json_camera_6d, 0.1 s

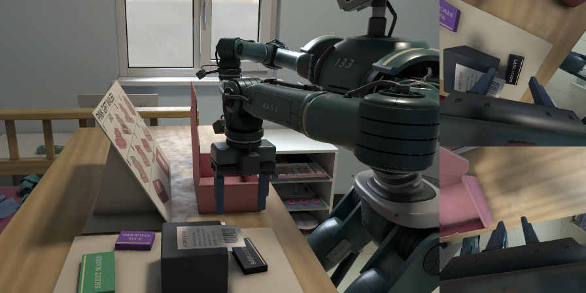R 27 -84 1257, -1 95 31, -12 -31 94, 35. L 40 111 785, -2 95 31, 96 -6 27, 73. Base. Camera 458, 2 -95 -31
{"right": {"position": [0.027, -0.084, 1.257], "rotation": [-0.993, 0.026, -0.115, -0.117, -0.307, 0.944], "gripper": 0.035}, "left": {"position": [0.040, 0.111, 0.785], "rotation": [-0.275, -0.304, 0.912, 0.961, -0.063, 0.269], "gripper": 0.073}, "base": [0.000, 0.000, 0.000]}

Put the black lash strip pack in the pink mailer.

{"right": {"position": [0.027, -0.084, 1.257], "rotation": [-0.993, 0.026, -0.115, -0.117, -0.307, 0.944], "gripper": 0.035}, "left": {"position": [0.040, 0.113, 0.789], "rotation": [-0.275, -0.275, 0.921, 0.961, -0.064, 0.268], "gripper": 0.073}, "base": [0.000, 0.000, 0.000]}
